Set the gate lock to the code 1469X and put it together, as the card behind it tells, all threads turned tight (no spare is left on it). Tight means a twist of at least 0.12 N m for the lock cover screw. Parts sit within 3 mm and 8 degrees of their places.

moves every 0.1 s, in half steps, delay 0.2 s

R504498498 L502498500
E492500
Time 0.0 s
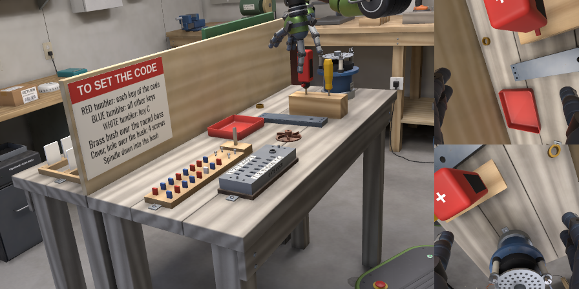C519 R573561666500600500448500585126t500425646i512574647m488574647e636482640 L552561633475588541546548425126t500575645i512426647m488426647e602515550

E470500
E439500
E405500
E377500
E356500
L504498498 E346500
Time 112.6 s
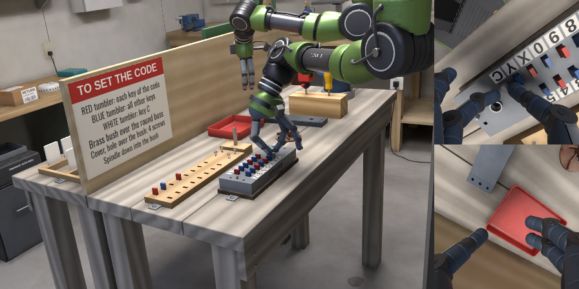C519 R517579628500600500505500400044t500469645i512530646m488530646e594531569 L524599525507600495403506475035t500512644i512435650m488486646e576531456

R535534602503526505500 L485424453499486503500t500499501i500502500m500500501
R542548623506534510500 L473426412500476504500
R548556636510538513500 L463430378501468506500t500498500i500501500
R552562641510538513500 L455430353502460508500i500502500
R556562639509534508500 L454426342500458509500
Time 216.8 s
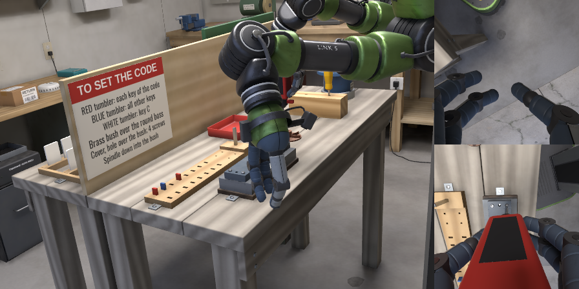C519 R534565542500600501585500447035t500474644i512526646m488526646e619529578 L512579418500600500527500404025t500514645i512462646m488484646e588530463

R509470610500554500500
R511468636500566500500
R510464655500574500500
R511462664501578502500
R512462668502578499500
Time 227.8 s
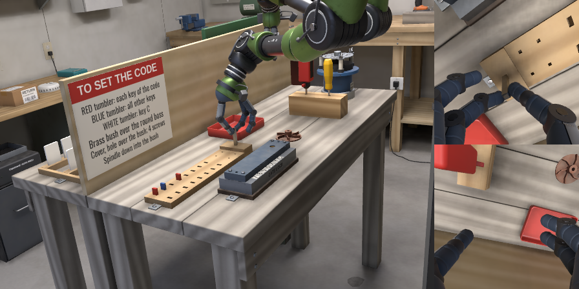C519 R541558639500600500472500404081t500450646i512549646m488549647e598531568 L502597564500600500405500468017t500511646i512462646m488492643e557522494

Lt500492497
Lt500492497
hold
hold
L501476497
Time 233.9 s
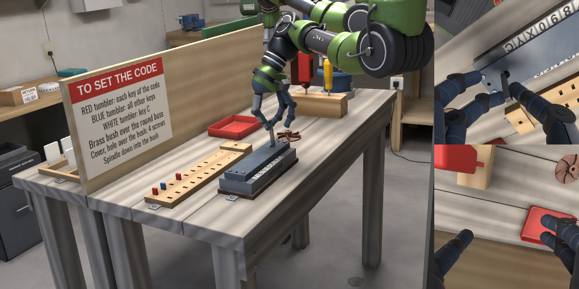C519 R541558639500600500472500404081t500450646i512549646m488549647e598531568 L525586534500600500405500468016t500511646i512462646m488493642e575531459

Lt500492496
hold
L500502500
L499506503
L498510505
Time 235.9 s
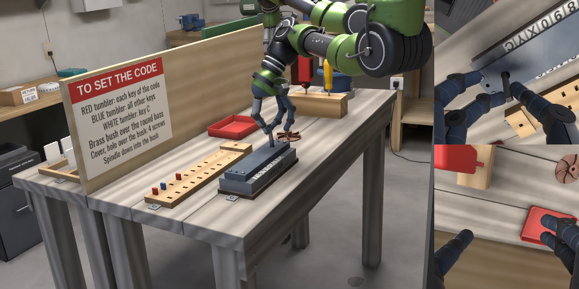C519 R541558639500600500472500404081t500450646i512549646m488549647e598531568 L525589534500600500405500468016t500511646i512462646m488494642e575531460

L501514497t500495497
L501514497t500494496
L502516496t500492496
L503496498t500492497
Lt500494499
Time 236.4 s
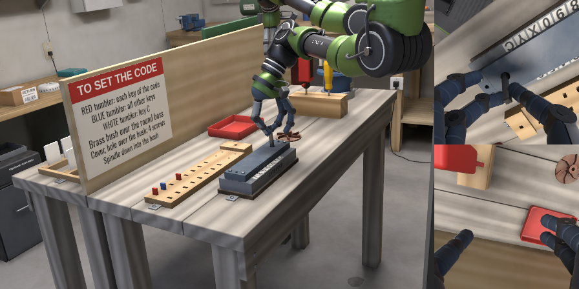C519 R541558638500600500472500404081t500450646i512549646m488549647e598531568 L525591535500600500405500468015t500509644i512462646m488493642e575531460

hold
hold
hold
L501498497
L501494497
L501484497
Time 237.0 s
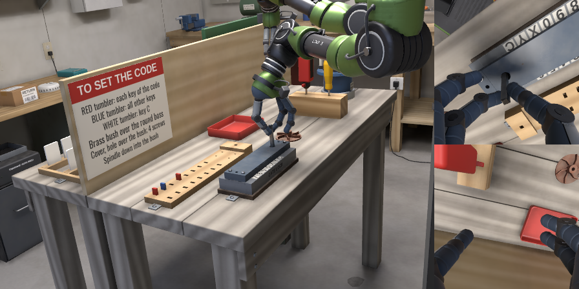C519 R541558639500600500472500404081t500450646i512549646m488549647e598531568 L525590535500600500405500468015t500508645i512462646m488491643e575531460

L501480497
hold
hold
hold
hold
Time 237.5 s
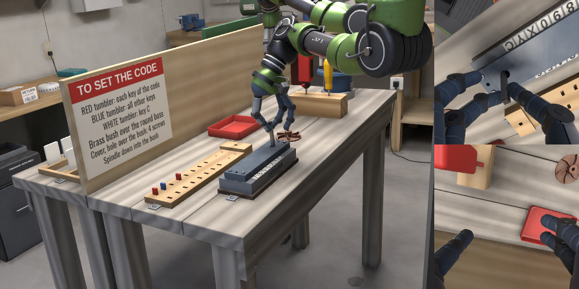C519 R541558639500600500472500404081t500450646i512549646m488549647e598531568 L525588534500600500405500468015t500508645i512462646m488491643e575531460

hold
L504502495
L505506493
L506508490
L504510491
L503512494
L502514496
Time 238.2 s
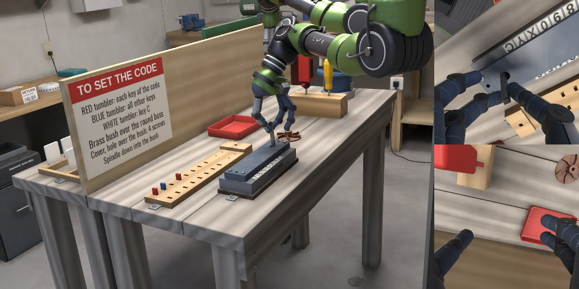C519 R541558639500600500472500404081t500450646i512549646m488549647e598531568 L526589534500600500405500468015t500508645i512462646m488491643e575531459

L502516496
L502498499
hold
L502492499
hold
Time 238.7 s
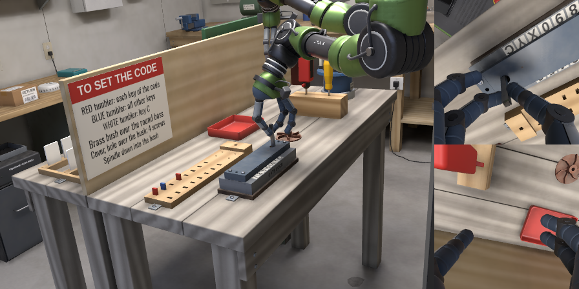C519 R541558639500600500472500404081t500450646i512549646m488549647e598531568 L526590533500600500405500468015t500508645i512462646m488492643e575531459

hold
hold
L502500496
L502504496
L502508496
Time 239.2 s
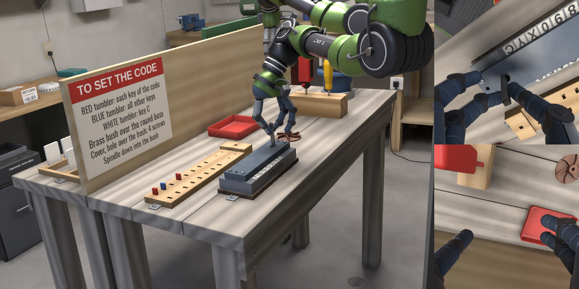C519 R541558639500600500472500404081t500450646i512549646m488549647e598531568 L526589533500600500405500468015t500508645i512462646m488491643e575531459

L501512497
L501514497
L502498499
hold
hold
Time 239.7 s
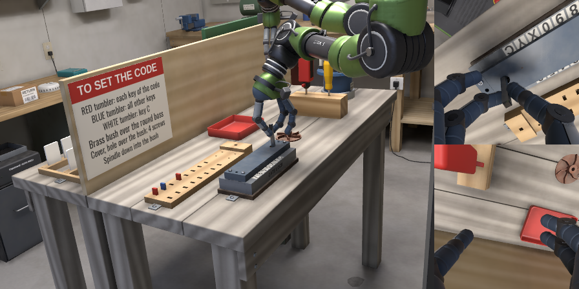C519 R541558638500600500472500404081t500450646i512549646m488549647e598531568 L526591533500600500405500468015t500508645i512462646m488492643e575531459

hold
hold
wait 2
L501490497
L501482497
L501482497
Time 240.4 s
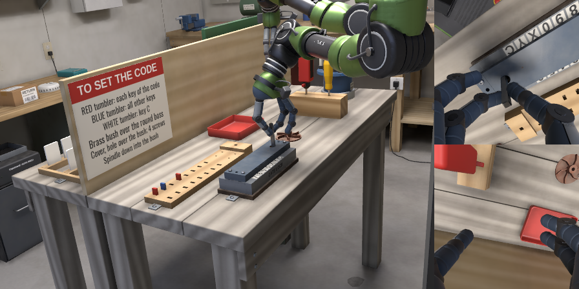C519 R541558639500600500472500404081t500450646i512549646m488549647e598531568 L526590533500600500405500468015t500508645i512462646m488492643e575531459

hold
hold
hold
hold
L502500499
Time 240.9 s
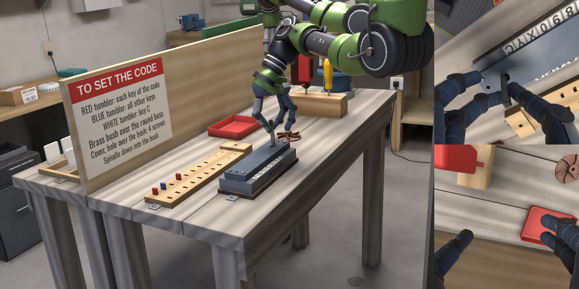C519 R541558639500600500472500404081t500450646i512549646m488549647e598531568 L526588533500600500405500468015t500508645i512462646m488492643e575531459

L504504502
L505508504
L505512504
L503514501
L502514499
L502514499
L502514499
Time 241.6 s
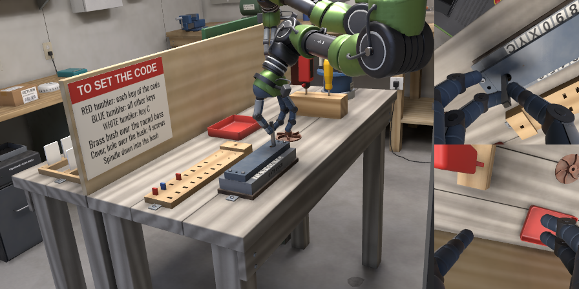C519 R541558639500600500472500404081t500450646i512549646m488549647e598531568 L526590534500600500405500468015t500508645i512462646m488491643e575531459

L503516498
L502498496
hold
hold
hold
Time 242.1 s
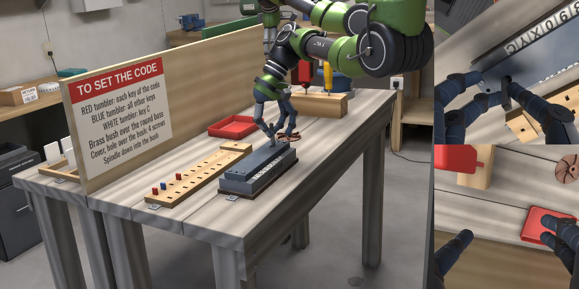C519 R541558639500600500472500404081t500450646i512549646m488549647e598531568 L526591534500600500405500468015t500508645i512462646m488492643e575531459

L502496499
hold
L502500499
L502506499
L502510499
L502514499
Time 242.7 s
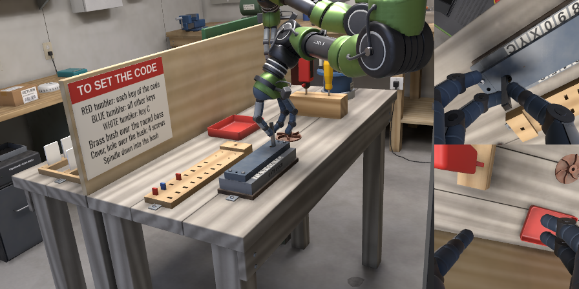C519 R541558639500600500472500404081t500450646i512549646m488549647e598531568 L526591534500600500405500468015t500508645i512462646m488492643e575531459

L501512497
L501498497
hold
hold
L502496499
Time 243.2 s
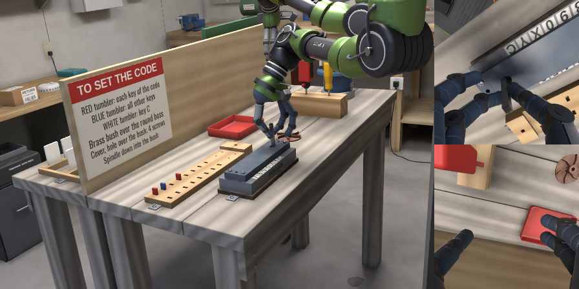C519 R541558638500600500472500404081t500450646i512549646m488549647e598531568 L526592534500600500405500468015t500508645i512462646m488492643e575531460

hold
hold
L503490498
L502482496
L502482496
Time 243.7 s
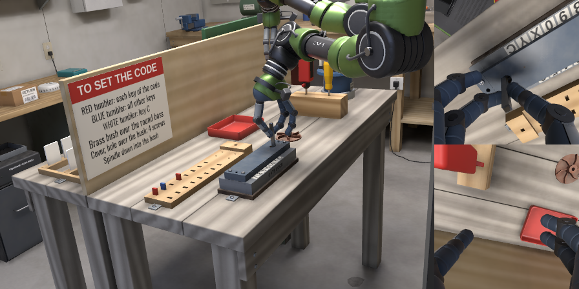C519 R541558639500600500472500404081t500450646i512549646m488549647e598531568 L526592534500600500405500468015t500508645i512462646m488492643e575531460

L501486497
hold
hold
L502498499
hold
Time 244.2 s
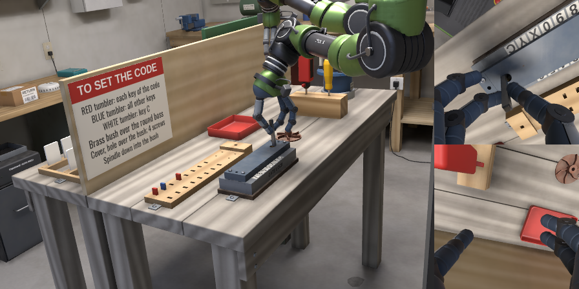C519 R541558639500600500472500404081t500450646i512549646m488549647e598531568 L526589534500600500405500468015t500508645i512462646m488491643e575531459

L502500499
L500504496
L497506495
L496510493
L497512495
L500514496
L501514497
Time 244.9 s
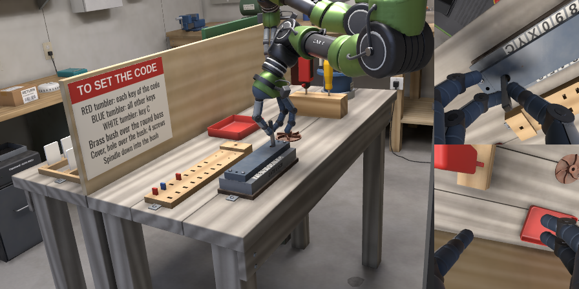C519 R541558639500600500472500404081t500450646i512549646m488549647e598531568 L525590533500600500405500468015t500508645i512462646m488491643e575531459

L501514497
L501514497
hold
hold
L502500499
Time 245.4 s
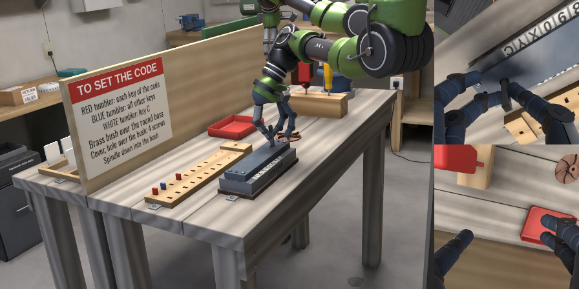C519 R541558639500600500472500404081t500450646i512549646m488549647e598531568 L525593533500600500405500468015t500508645i512462646m488491643e575531459

hold
hold
hold
Lt500501500m500505498
Lt500501500m500502499
Li500499500m500499500
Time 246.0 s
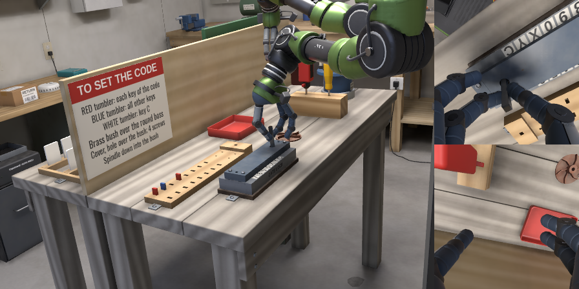C519 R541558639500600500472500404081t500450646i512549646m488549647e598531568 L525593533500600500405500468015t500509645i512462646m488491643e575531459

Lt500500499i500498500m500497500
Lt500502499i500496500m500496500
Lt500504500i500495500m500496500
Lt500518500i500489500m500485502
Lt500527500i500482500m500476503
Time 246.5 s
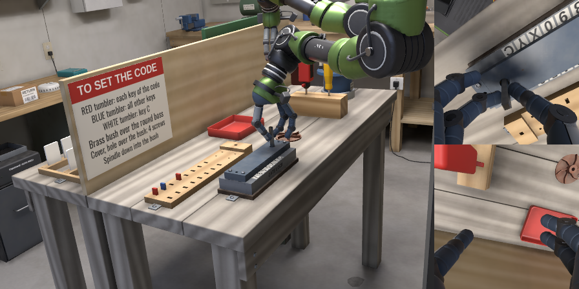C519 R541558639500600500472500404081t500450646i512549646m488549647e598531568 L525593533500600500405500468022t500512645i512459646m488488643e575531459

Lt500532500i500476500m500470503
Lt500523500i500483500m500476502
Li500493500
Li500502500m500493500
Li500505500
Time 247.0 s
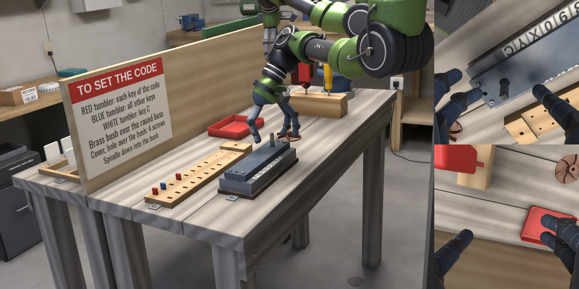C519 R541558639500600500472500404081t500450646i512549646m488549647e598531568 L525593533500600500405500468085t500547646i512435647m488456647e575531459

Li500506500
Li500506500
Li500507500
Li500507500
Li500507500
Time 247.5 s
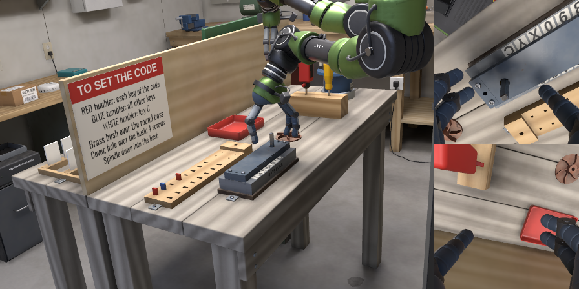C519 R541558639500600500472500404081t500450646i512549646m488549647e598531568 L525593533500600500405500468084t500548646i512442647m488453647e575531459

Li500507500
hold
hold
L502498499
L502494499
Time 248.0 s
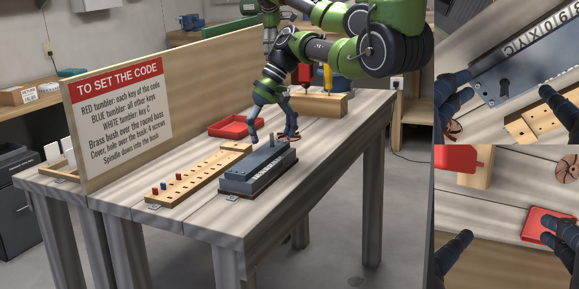C519 R541558639500600500472500404081t500450646i512549646m488549647e598531568 L525593533500600500405500468079t500548646i512452647m488453647e575531459

L502478499
L501458497
L496440489500496500500
L491432475500492500500
L479430447500482500500
L471430420500472500500
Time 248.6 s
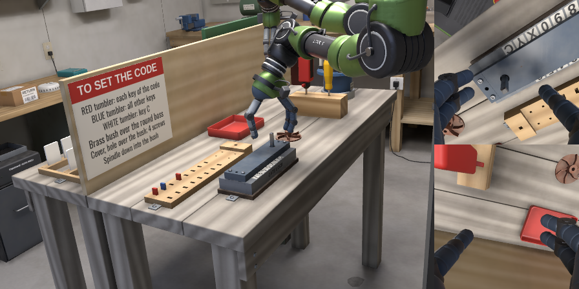C519 R541558639500600500472500404081t500450646i512549646m488549647e598531568 L525587533500600500405500467079t500548646i512452647m488453647e575531459

L459422395500464500500
L452414383500460500500
L450412379500458500500
L453416384497460499500
L460432401497466499500
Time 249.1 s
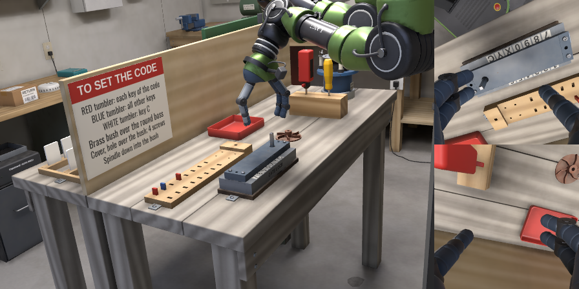C519 R541558638500600500472500404081t500450646i512549646m488549647e598531568 L518573517500600501414500450079t500548646i512452647m488453647e579531453

L470450423498474501500
L481470451498484501500
hold
hold
L500496496
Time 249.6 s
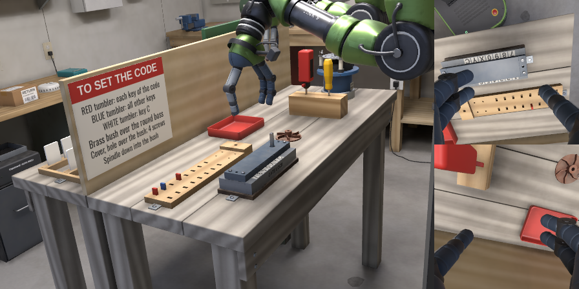C519 R541558638500600500472500404081t500450646i512549646m488549647e598531568 L511562501500600501425501434079t500548646i512452647m488453647e581531453

hold
hold
Lt500504500i500496500m500496500
Lt500512500i500488500m500487500
Lt500520500i500480500m500480500
Lt500520500i500480500m500480500
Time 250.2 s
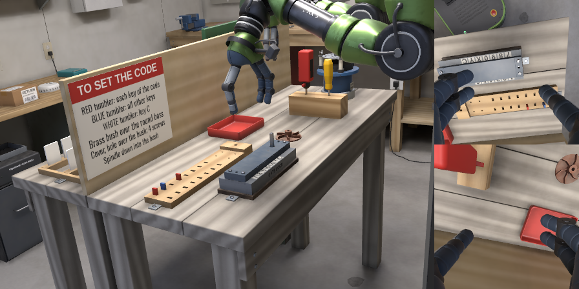C519 R541558638500600500472500404081t500450646i512549646m488549647e598531568 L510561500500600500425500433083t500550646i512451647m488451647e581531453

Lt500516499i500485499m500484499
Li500492499
hold
hold
hold
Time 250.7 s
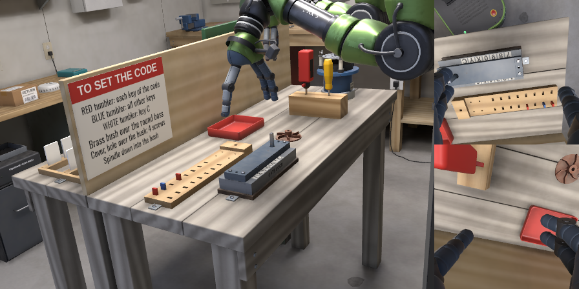C519 R541558638500600500472500404081t500450646i512549646m488549647e598531568 L510561500500600500425500433126t500575645i512426646m488426646e581531453

hold
hold
hold
hold
hold
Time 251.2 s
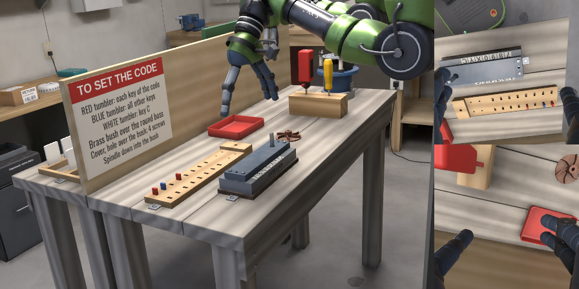C519 R541558638500600500472500404081t500450646i512549646m488549647e598531568 L510561500500600500425500433126t500575645i512426646m488426646e581531453

hold
hold
hold
hold
hold
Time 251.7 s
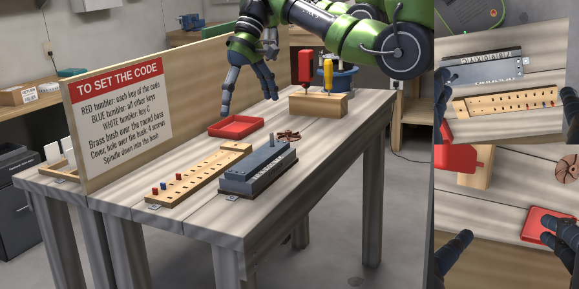C519 R541558638500600500472500404081t500450646i512549646m488549647e598531568 L510561500500600500425500433126t500575645i512426646m488426646e581531453

done
